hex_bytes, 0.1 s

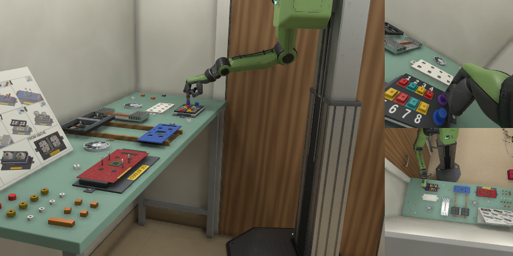R -5 403 1863, -27 96 0, -90 -26 35, 0, tips 21 44 80, 17 48 124, 6 44 75, -10 40 66. Base. Camera 454, 1 28 96, 100 -3 0

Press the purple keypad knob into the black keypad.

8027FB81D800800800FFF800800800800800800800800800800800800800800800
